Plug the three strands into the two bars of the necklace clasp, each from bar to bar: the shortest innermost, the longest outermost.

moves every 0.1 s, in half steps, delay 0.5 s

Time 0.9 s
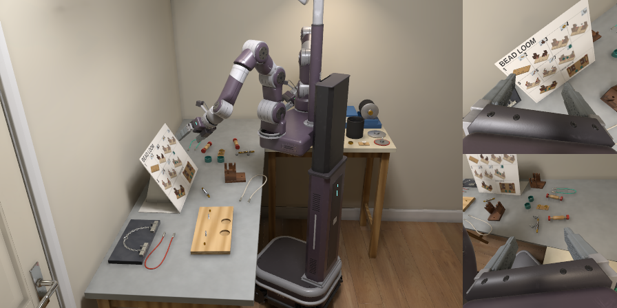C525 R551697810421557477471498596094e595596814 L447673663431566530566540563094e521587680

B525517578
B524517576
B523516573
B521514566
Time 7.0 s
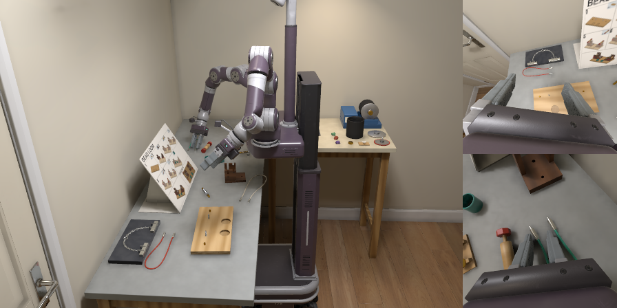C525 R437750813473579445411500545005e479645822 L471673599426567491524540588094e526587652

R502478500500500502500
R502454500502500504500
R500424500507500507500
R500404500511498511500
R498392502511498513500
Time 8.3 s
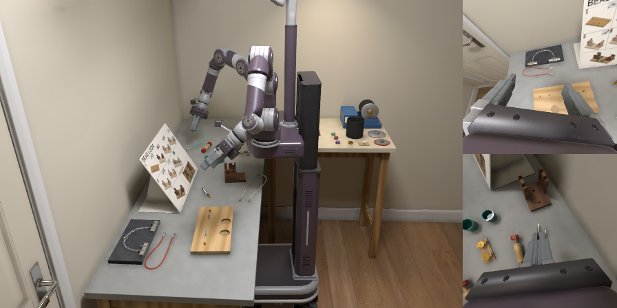C525 R436719814462581455412483544003e488616814 L471673599426567491524540588094e526587652

R503386492513498513500
R506388483512498515500
R510390477512496515500
R515398466512494515500
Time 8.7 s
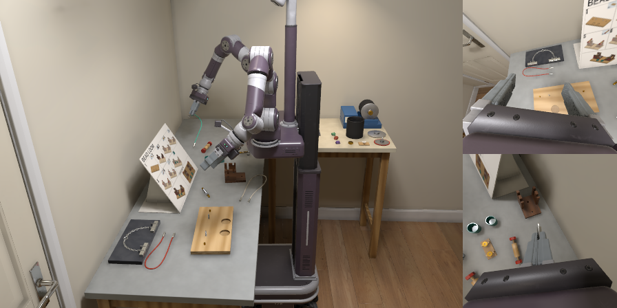C525 R436693814452580463415468541003e501596802 L471673599426566491524540588094e526587652

R520410460511492513500
R518432460507494511500
R515456466505494508500
R508480481502496504500
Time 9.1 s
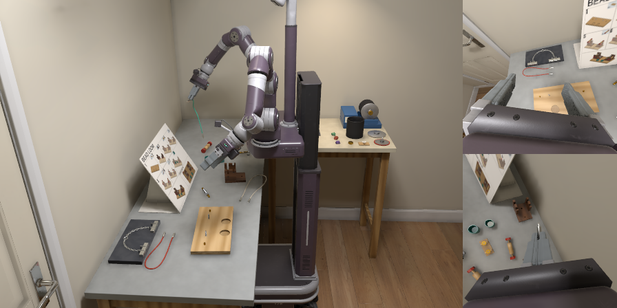C525 R437670811445578470418456537003e514585789 L471673599426567491524540588094e526587652

R504492496
hold
hold
hold
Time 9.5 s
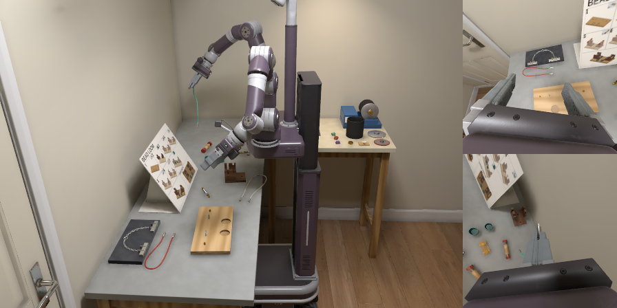C525 R440653803439575473421446530003e525581779 L471673599426566491524540588094e526587652

hold
hold
hold
hold
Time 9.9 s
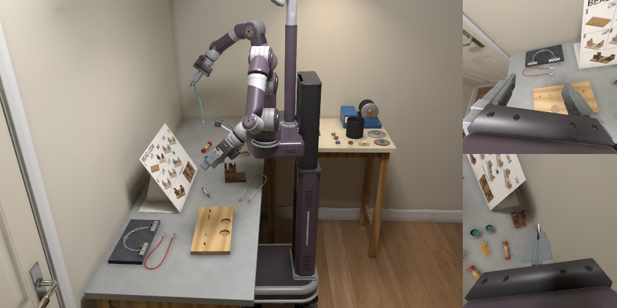C525 R441652802439574473421445528003e526581778 L471673599426566491524540588094e526587652

hold
hold
hold
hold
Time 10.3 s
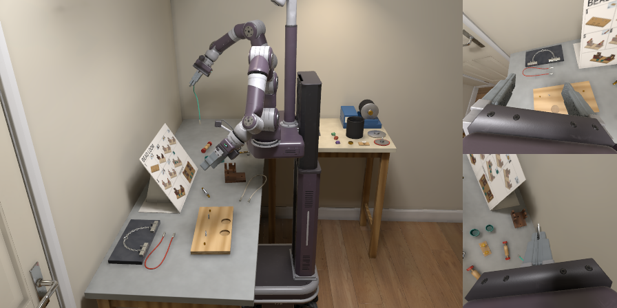C525 R441652802439574473421445528003e526581778 L471673599426566491524540588094e526587652

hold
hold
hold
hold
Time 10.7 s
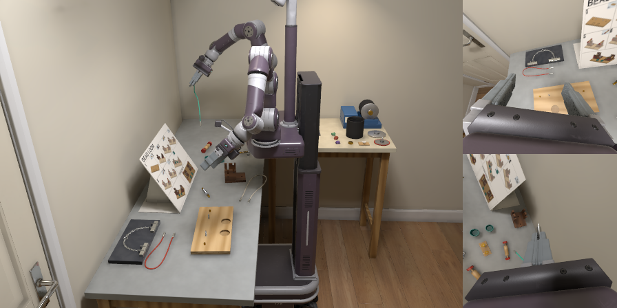C525 R441652802439574473421445528003e526581778 L471673599426566491524540588094e526587652

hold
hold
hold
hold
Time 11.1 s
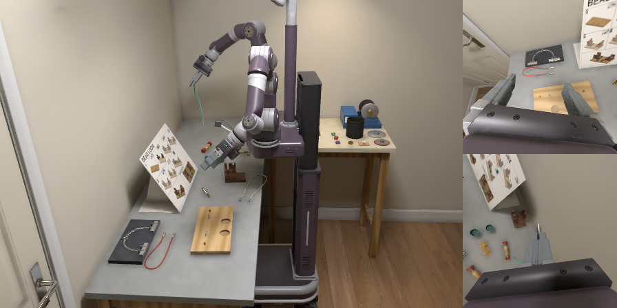C525 R441652802439574473421445528003e526581778 L471673599426566491524540588094e526587652

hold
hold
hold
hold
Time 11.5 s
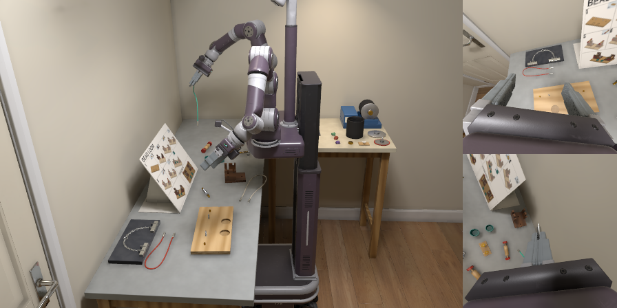C525 R441652802439574473421445528003e526581778 L471673599426566491524540588094e526587652

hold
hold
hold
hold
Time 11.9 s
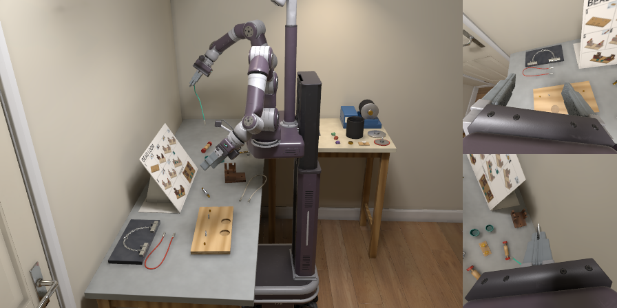C525 R441652802439574473421445528003e526581778 L471673599426566491524540588094e526587652

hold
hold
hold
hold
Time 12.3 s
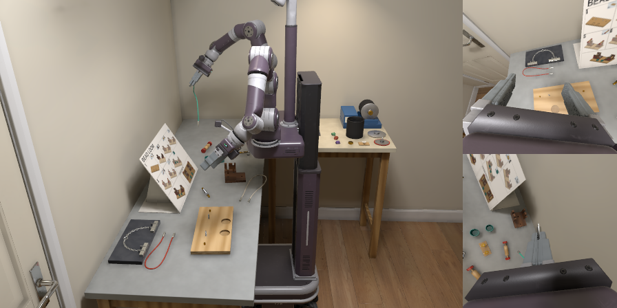C525 R441652802439574473421445528003e526581778 L471673599426566491524540588094e526587652

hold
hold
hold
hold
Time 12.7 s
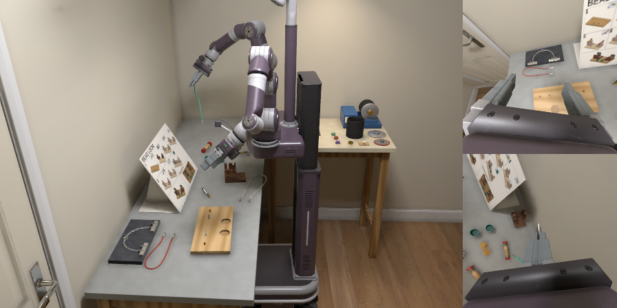C525 R441652802439574473421445528003e526581778 L471673599426566491524540588094e526587652

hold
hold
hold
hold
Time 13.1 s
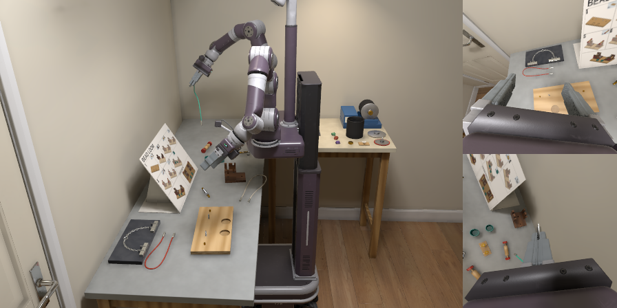C525 R441652802439574473421445528003e526581778 L471673599426566491524540588094e526587652

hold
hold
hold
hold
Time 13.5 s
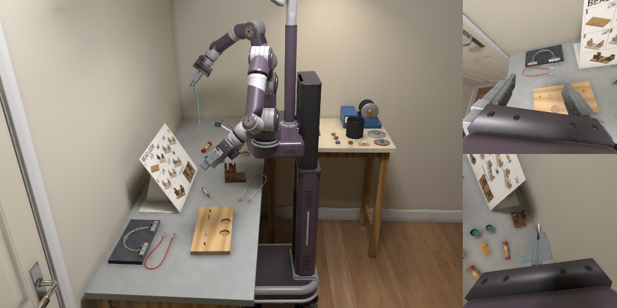C525 R441652802439574473421445528003e526581778 L471673599426566491524540588094e526587652

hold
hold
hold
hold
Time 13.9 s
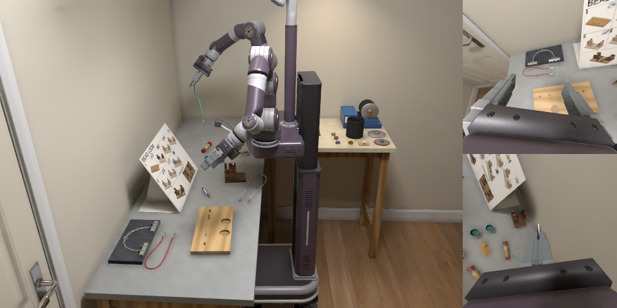C525 R441652802439574473421445528003e526581778 L471673599426566491524540588094e526587652

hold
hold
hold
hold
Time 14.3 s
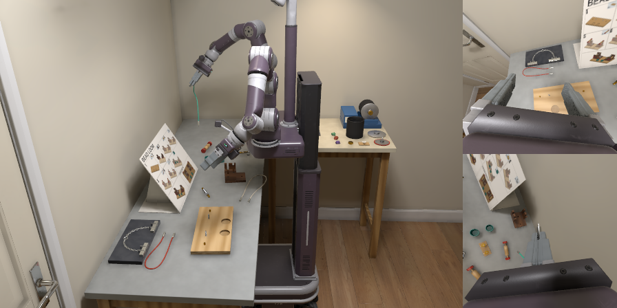C525 R441652802439574473421445528003e526581778 L471673599426566491524540588094e526587652

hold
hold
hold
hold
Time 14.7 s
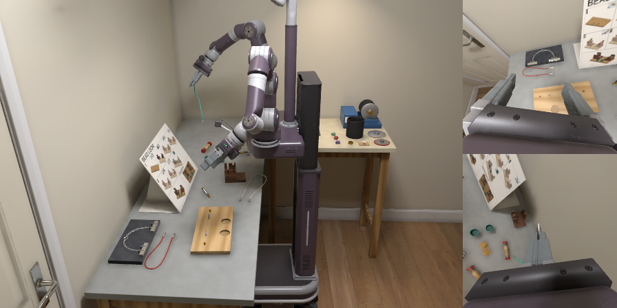C525 R441652802439574473421445528003e526581778 L471673599426566491524540588094e526587652

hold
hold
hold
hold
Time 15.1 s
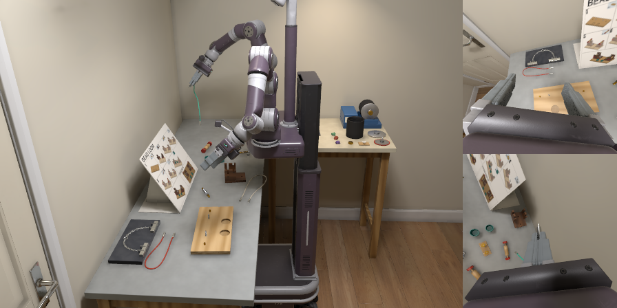C525 R441652802439574473421445528003e526581778 L471673599426566491524540588094e526587652

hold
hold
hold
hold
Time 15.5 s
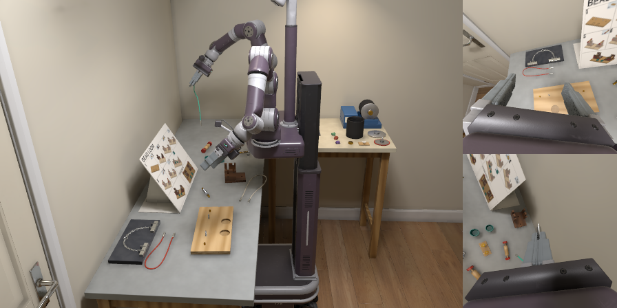C525 R441652802439574473421445528003e526581778 L471673599426566491524540588094e526587652

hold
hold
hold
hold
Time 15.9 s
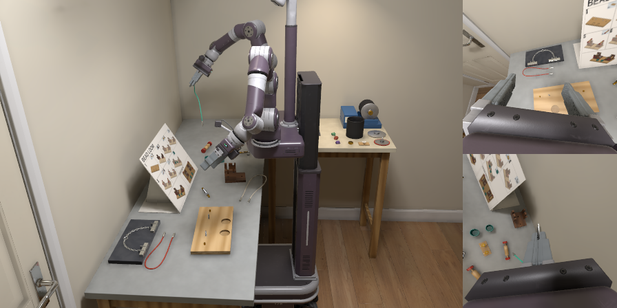C525 R441652802439574473421445528003e526581778 L471673599426566491524540588094e526587652

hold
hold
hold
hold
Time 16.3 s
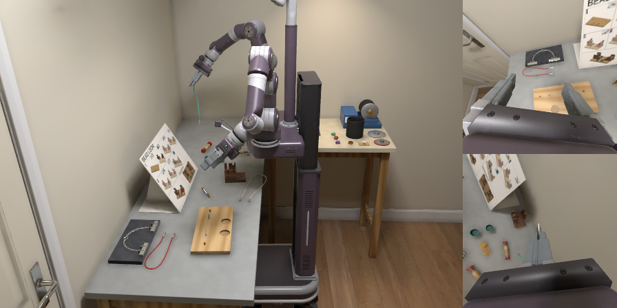C525 R441652802439574473421445528003e526581778 L471673599426566491524540588094e526587652

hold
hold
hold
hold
